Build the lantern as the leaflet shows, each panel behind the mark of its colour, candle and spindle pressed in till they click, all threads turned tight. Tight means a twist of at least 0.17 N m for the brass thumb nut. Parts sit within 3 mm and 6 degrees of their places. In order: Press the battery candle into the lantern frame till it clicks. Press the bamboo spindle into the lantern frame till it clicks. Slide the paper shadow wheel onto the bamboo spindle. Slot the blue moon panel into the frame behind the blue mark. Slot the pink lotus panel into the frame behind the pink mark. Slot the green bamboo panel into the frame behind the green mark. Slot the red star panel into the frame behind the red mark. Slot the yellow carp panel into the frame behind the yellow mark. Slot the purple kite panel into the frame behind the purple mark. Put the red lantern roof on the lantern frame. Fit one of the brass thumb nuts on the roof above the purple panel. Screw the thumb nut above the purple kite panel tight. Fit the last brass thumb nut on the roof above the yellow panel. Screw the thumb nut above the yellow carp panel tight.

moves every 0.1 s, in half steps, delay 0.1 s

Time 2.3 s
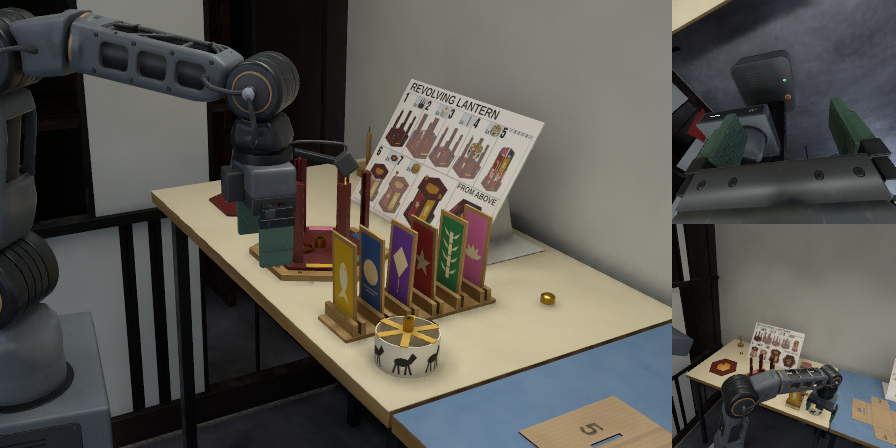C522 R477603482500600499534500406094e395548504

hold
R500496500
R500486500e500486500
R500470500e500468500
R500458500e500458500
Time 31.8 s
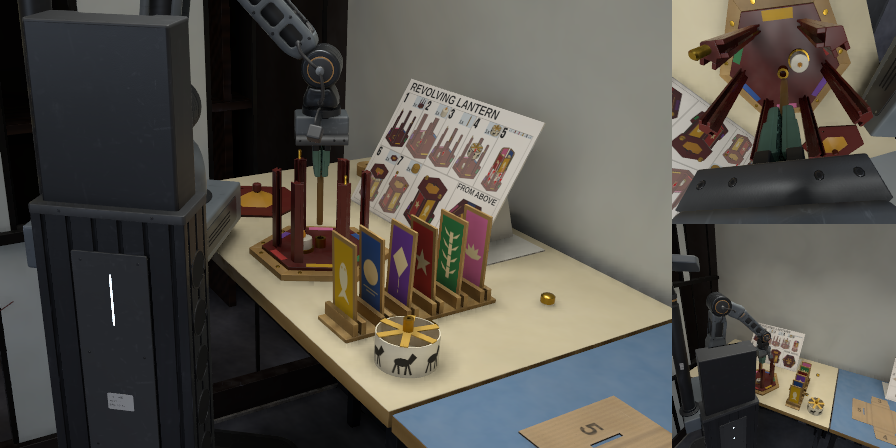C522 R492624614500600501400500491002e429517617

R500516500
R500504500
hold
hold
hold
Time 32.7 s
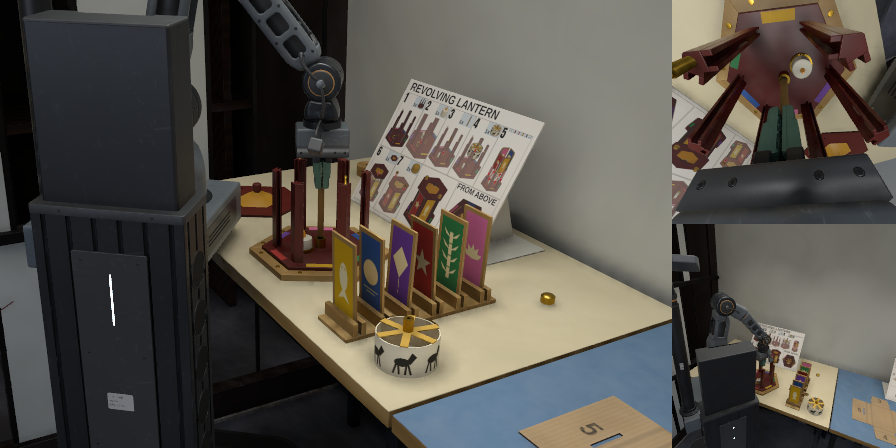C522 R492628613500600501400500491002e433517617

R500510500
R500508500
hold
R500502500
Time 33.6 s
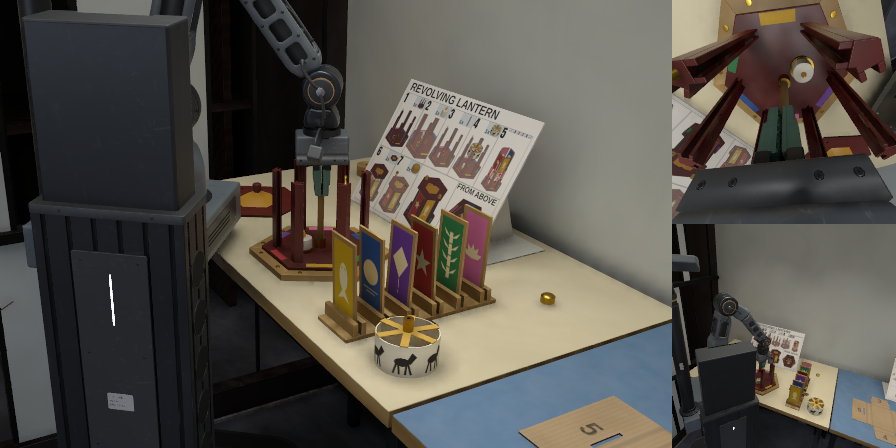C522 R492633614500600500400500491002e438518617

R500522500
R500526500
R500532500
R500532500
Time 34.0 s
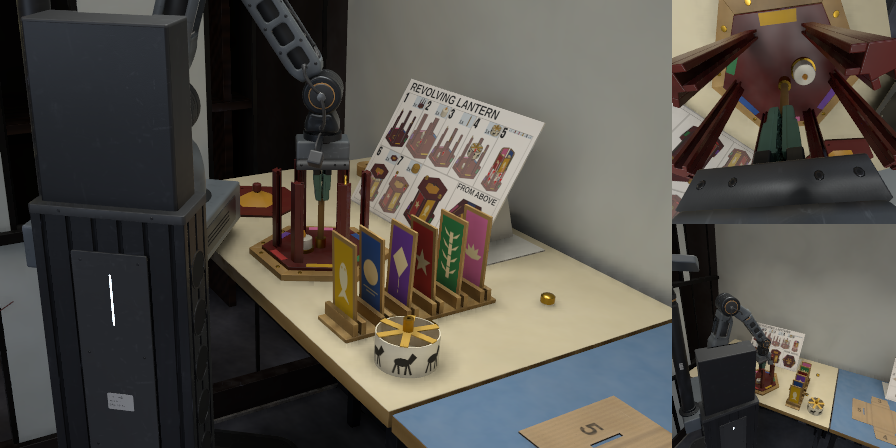C522 R492633613500600500400500491002e439518617

hold
R500524502
R500516502
R500508500
R500504500
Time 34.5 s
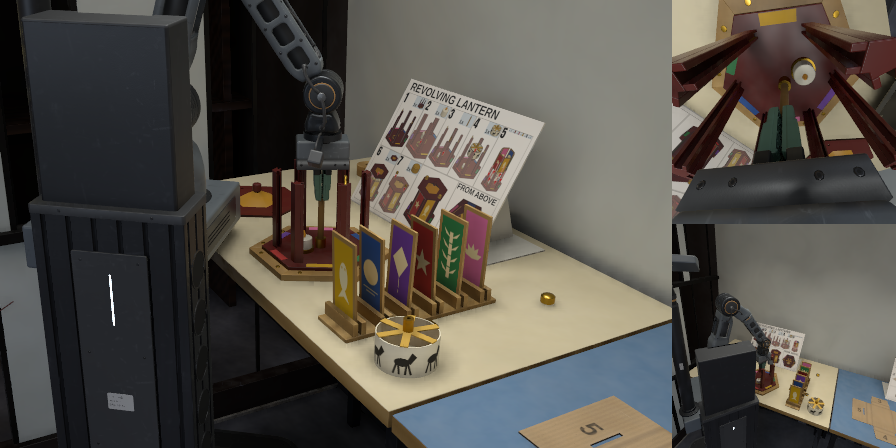C522 R492633613500600500400500491002e438518617

R500502500
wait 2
R500500502
R500498502
R500496500
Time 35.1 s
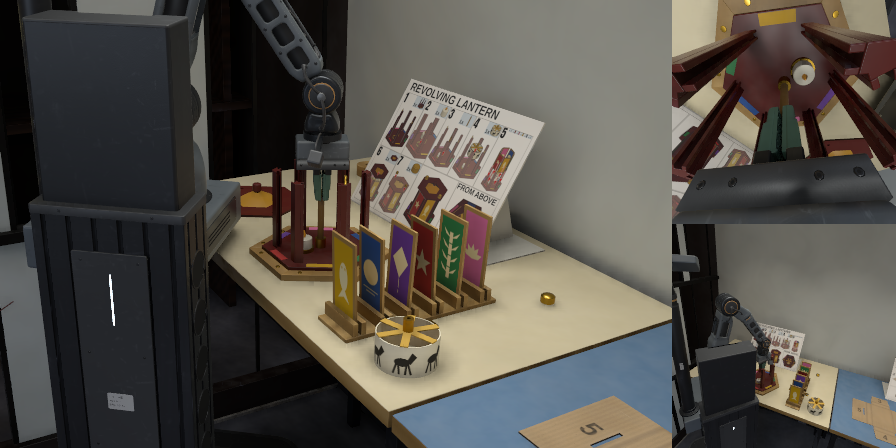C522 R492633614500600499400500491002e438518617

hold
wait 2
R500498502500500500537
hold
R500496500
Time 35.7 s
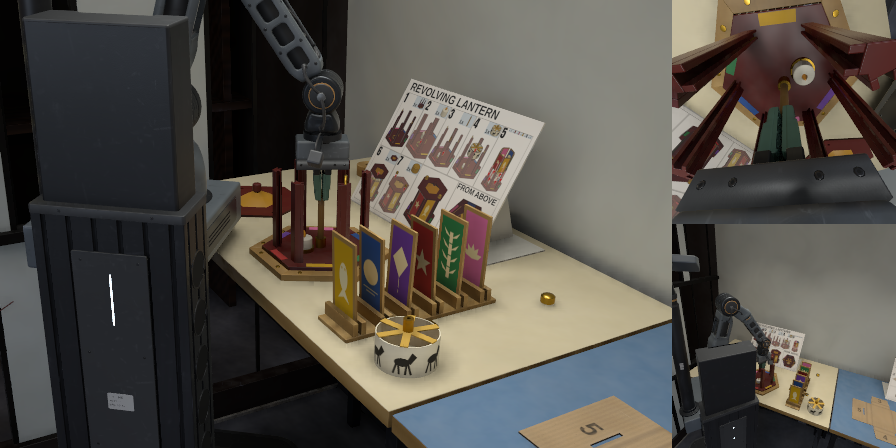C522 R492633614500600500400500491002e438518617

hold
hold
hold
hold
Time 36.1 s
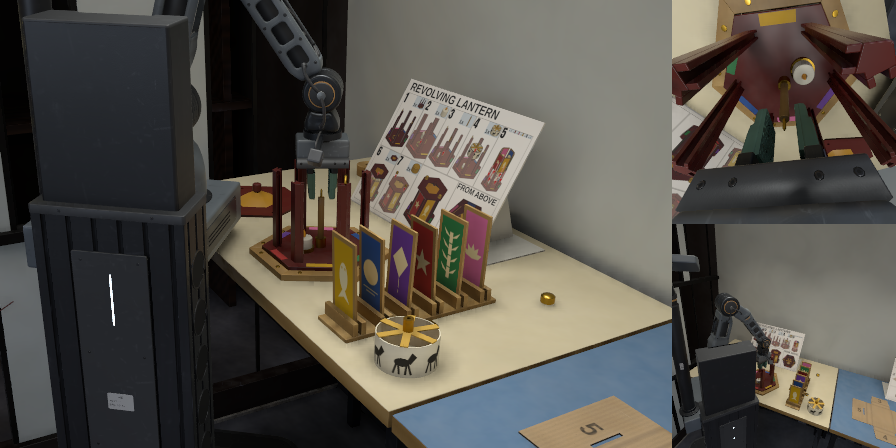C522 R492633614500600500400500491035e438518617

hold
hold
hold
R500490500
R500472500
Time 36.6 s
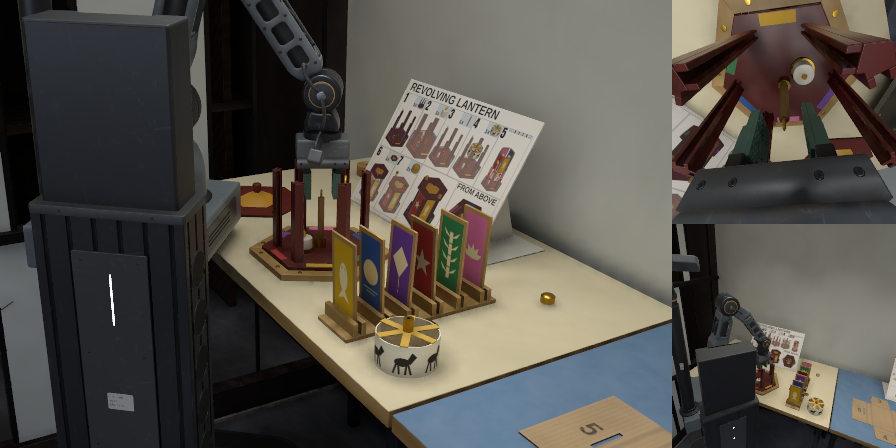C522 R492631614500600500400500491039e437518617

R500450500
R500430500
R500422500
R500426500
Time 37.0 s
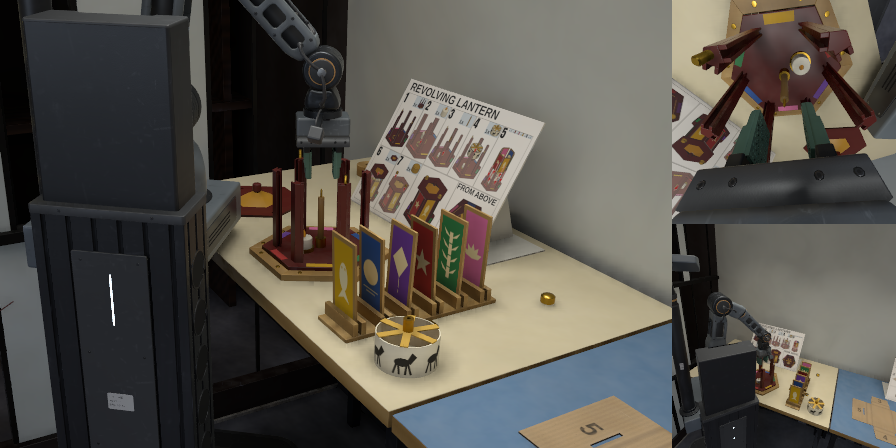C522 R492619613500600500400500491039e425516618

R500440500
R500458500
R500478500
hold
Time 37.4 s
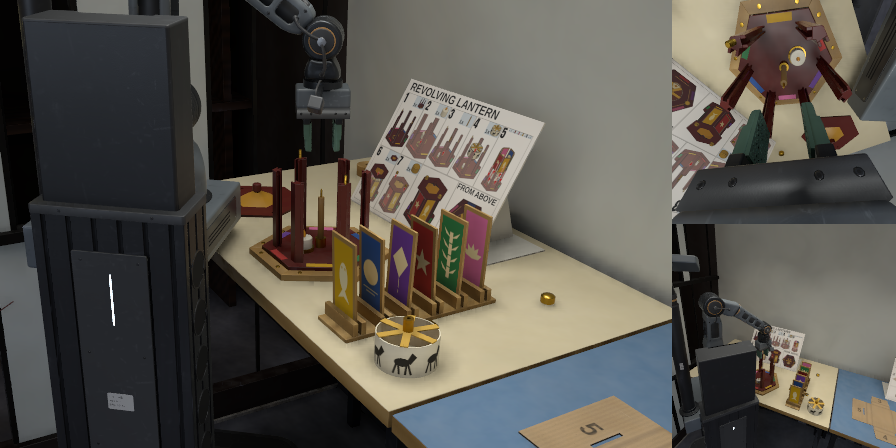C522 R492609613500600500400500492039e419516618

hold
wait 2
B499500500
B491500500
B477500500
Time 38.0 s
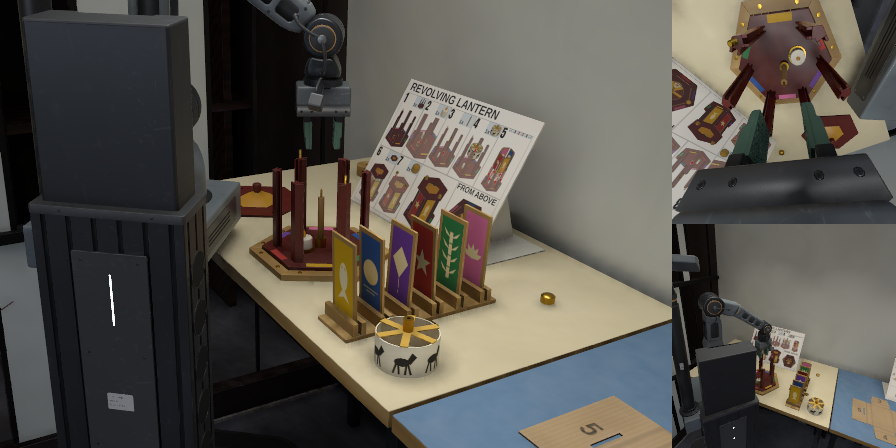C522 R492609613500600499400500492039e419516617

B462500500
R499498496 B451500500
B445500500
B445500500
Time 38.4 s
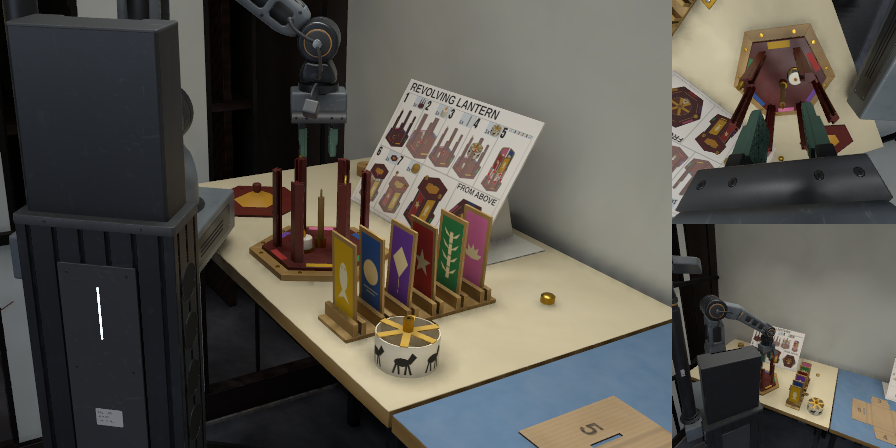C522 R490609596500600499400500492039e416516598

B451500500
B462500500
B477500500
hold
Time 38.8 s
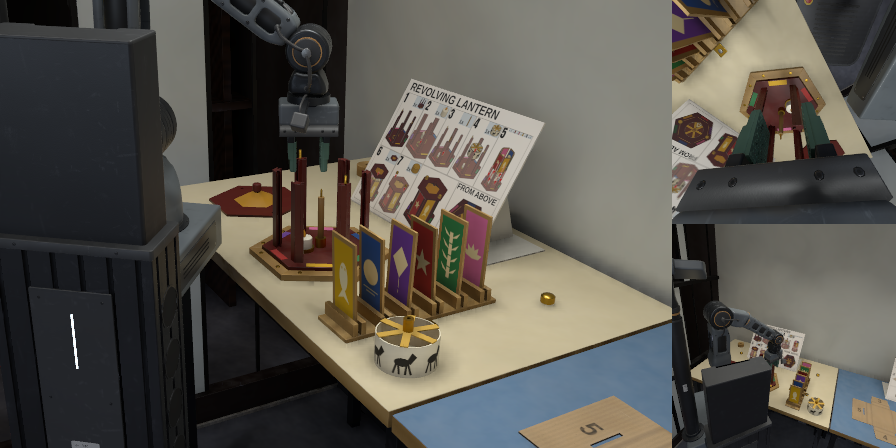C522 R486609576500600500400500492039e413516581

hold
hold
hold
R518504475500506500500
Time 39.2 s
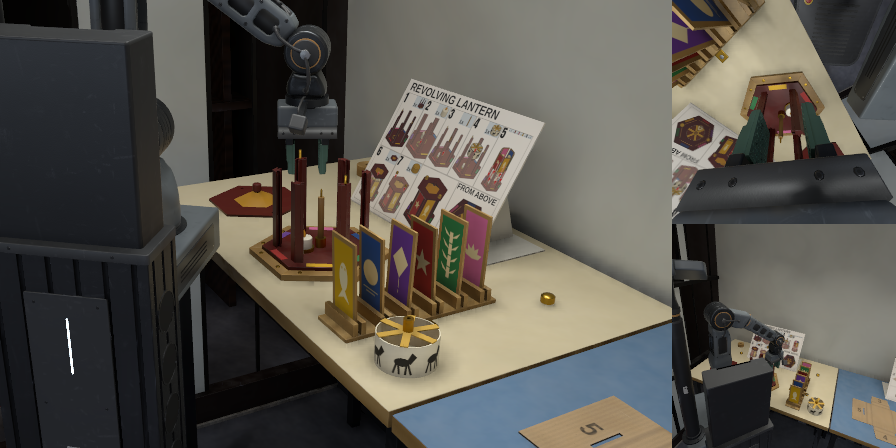C522 R486609577500600500400500492039e413516581

R538510451500512500500
R556516427500516500500
R562518416500518500500
R567520409500520500500
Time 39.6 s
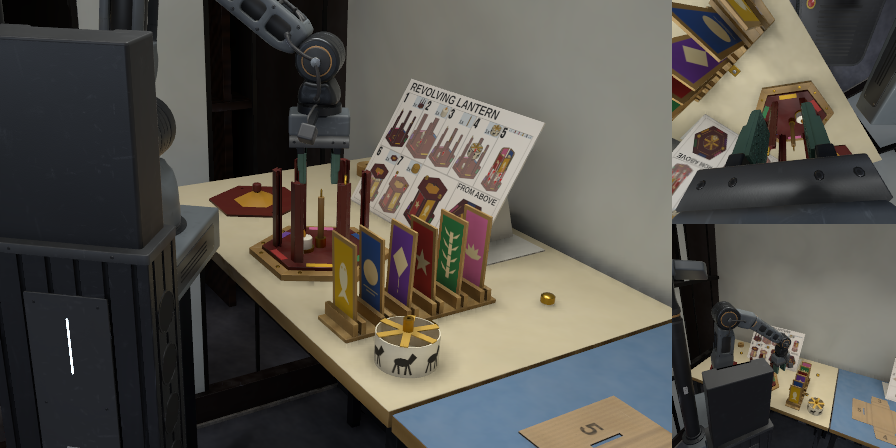C522 R496612563499600500400499502039e426517579

R567520409500520498500
R569518407500520498500
R569518407498520498500
R569520409498520498500
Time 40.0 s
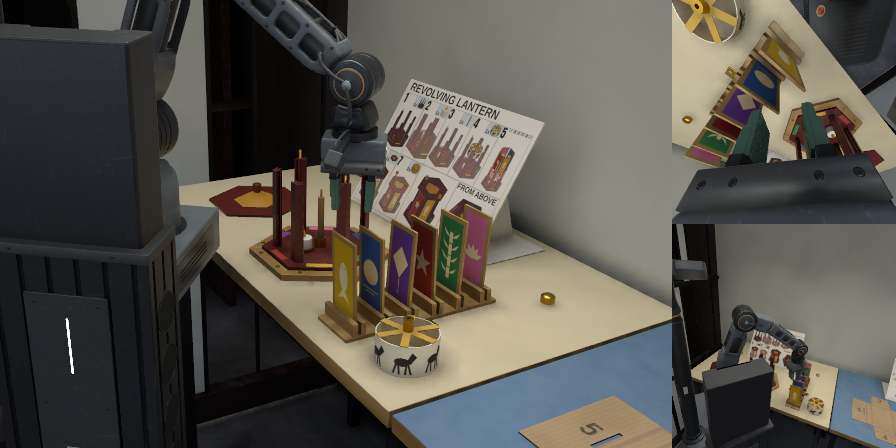C522 R509615545500600501401500516039e443522570

R566524411498520500500
R562536416500522500500
R558554425500524498500
R543572444500524498500
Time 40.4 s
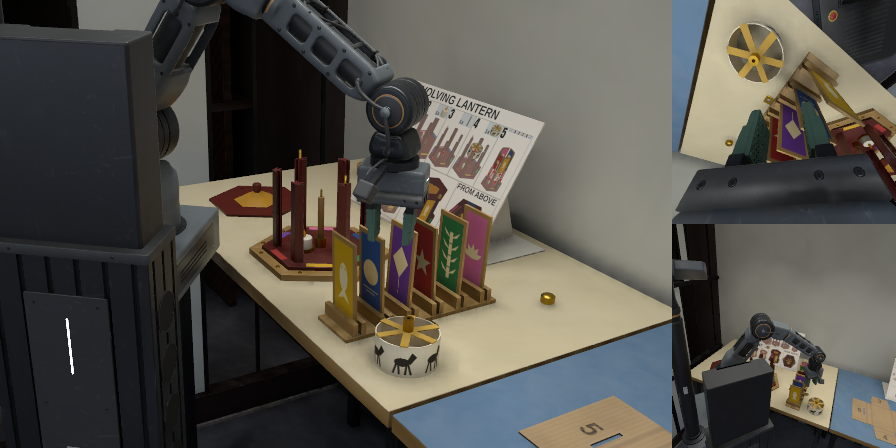C522 R523624524500600501406499533039e458533559

R526578465498520498500
R513564483498514498500
R505542495500510498500
R500520500
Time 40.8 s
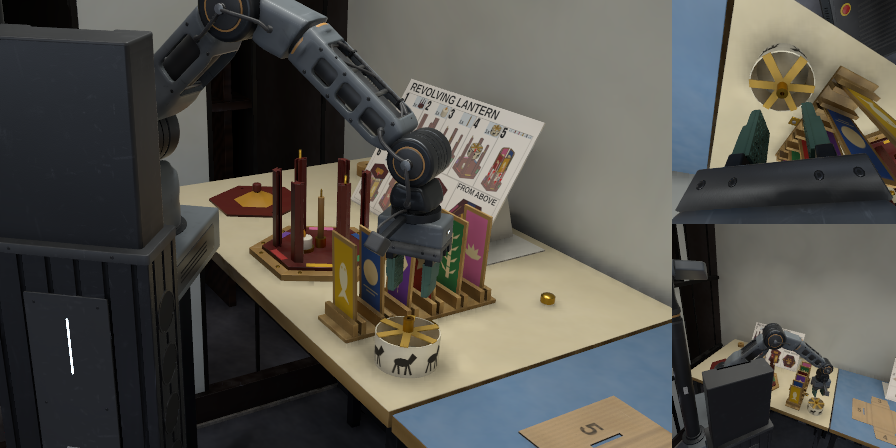C522 R527636520500600500410500543039e465540554

hold
hold
hold
R499522494498500502500
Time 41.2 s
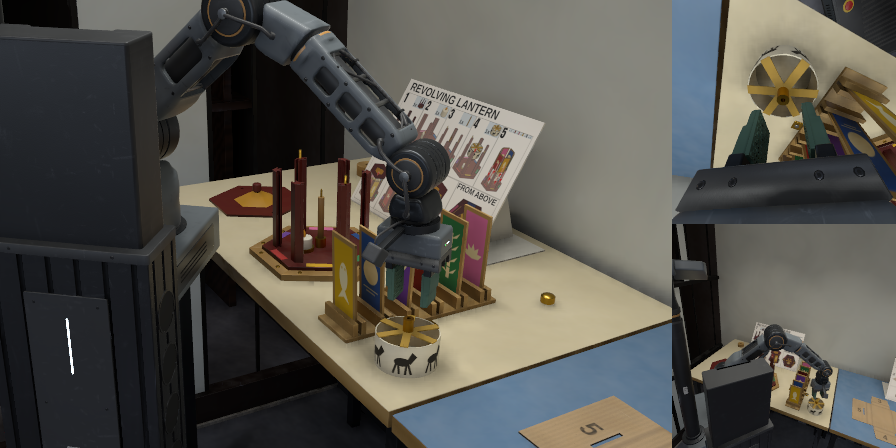C522 R527638520501600500410500544039e465540554

R496542491
R497546492
R497536496
R500530500
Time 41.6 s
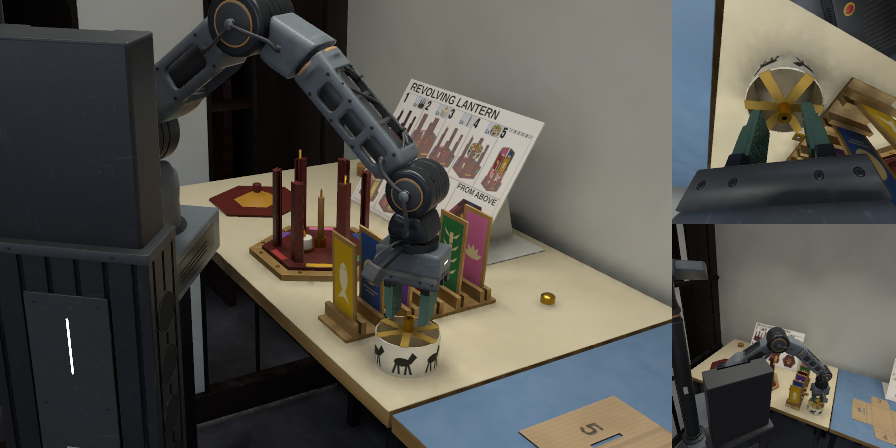C522 R526646518500600500410500544039e468544551

R500524500
R500514500
hold
hold
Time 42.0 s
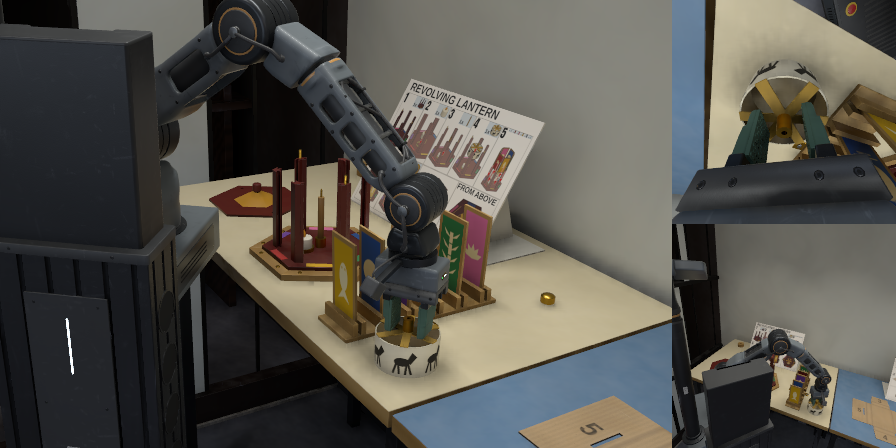C522 R526650518500600500410500544039e469546551

R500498500500500500495
hold
hold
R500500500500500500495
hold
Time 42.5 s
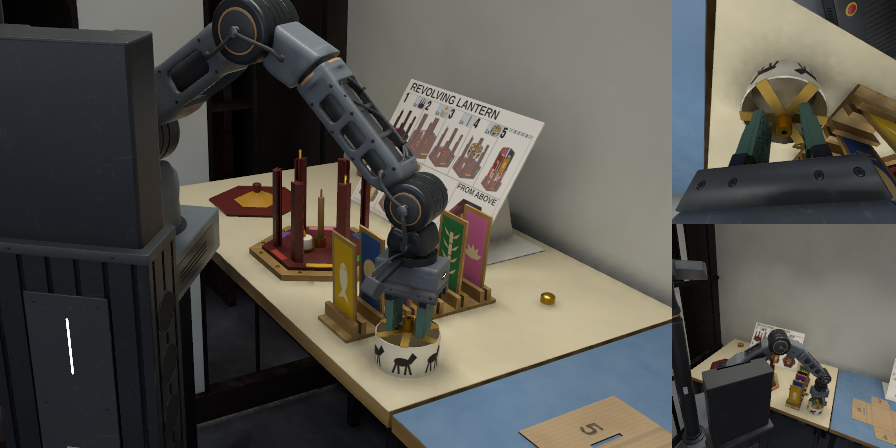C522 R526650518500600500410500544029e469546551

R500500500500500500495
hold
R500500500500500500495
hold
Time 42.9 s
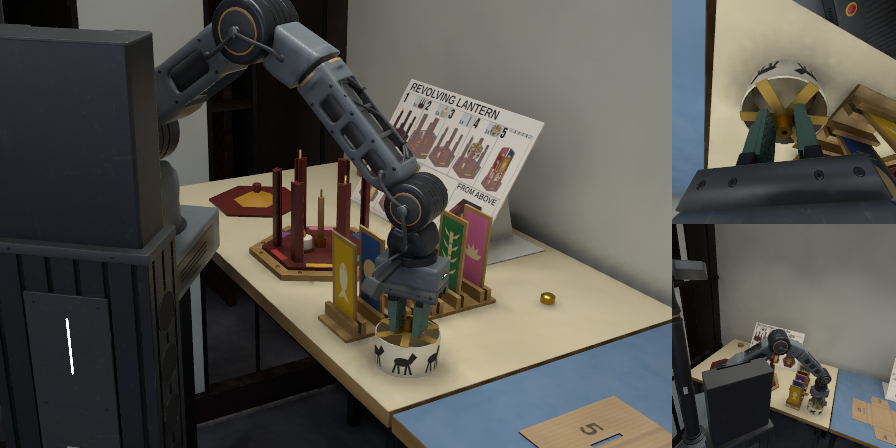C522 R526650518500600500410500544019e469546551

R500500500500500500495
hold
R500500502500500500495
hold
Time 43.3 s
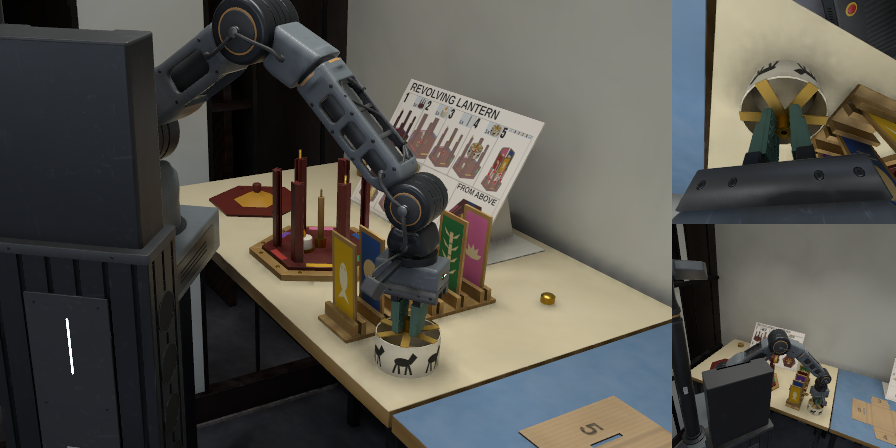C522 R526650518500600500410500544015e469546551

R500500500
R500496500
R500472500
R500442500
R500414500
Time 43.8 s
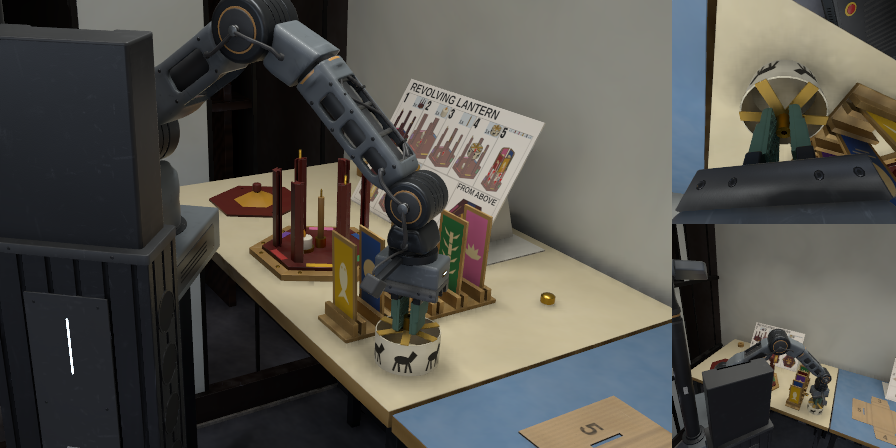C522 R526644518500600500410500544015e467543552

R498398500
R498392502500502500500
R497394505
R495396515
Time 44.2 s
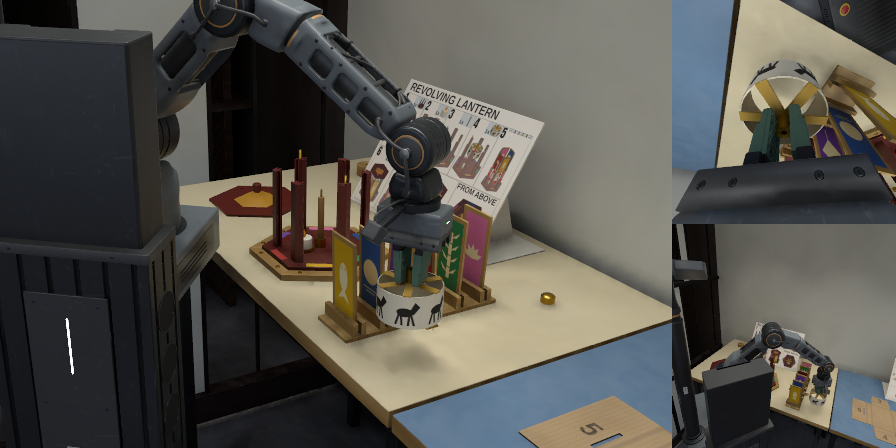C522 R526621519500600499411500545015e459534556

R489400528
R482408548500502500500
R475424565
R468444583
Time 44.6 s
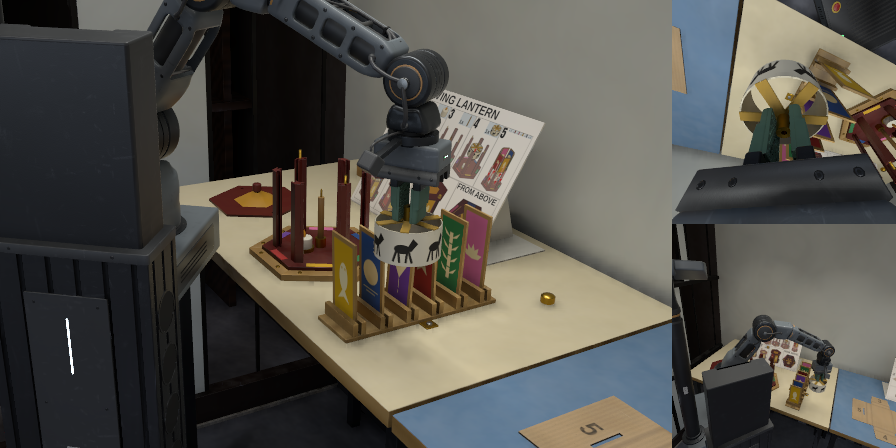C522 R523604526500600499411501546015e449526564

R464462594
R463480600502502502500
R463490600
R463496600
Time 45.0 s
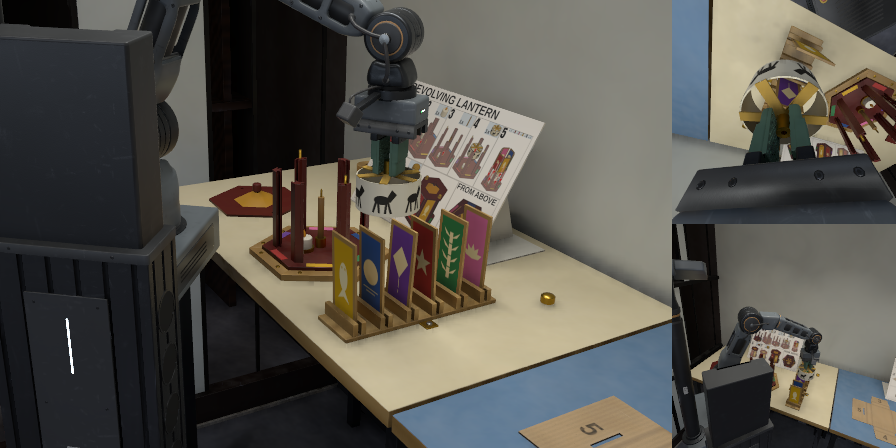C522 R516596546500600500412500547015e438520574

R461496602500502500500
R461496602
R461496602
R461498602
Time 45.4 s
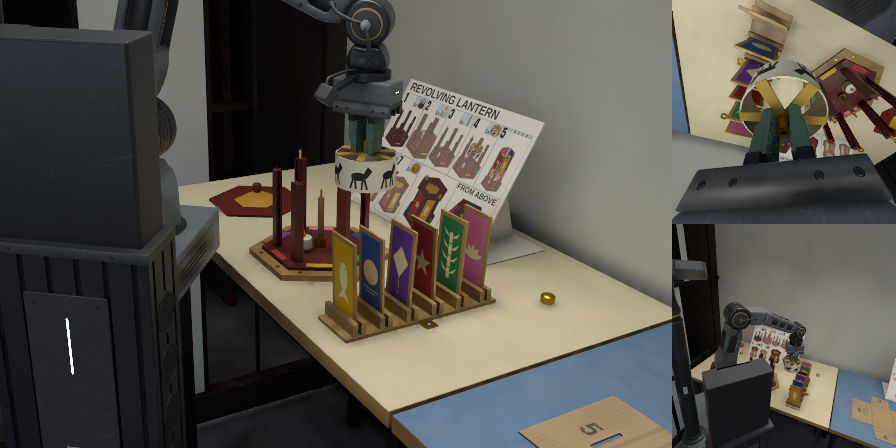C522 R507595571500600499412501548015e427517580

R463498602502502502500
R463496602
R461496602
R461502602
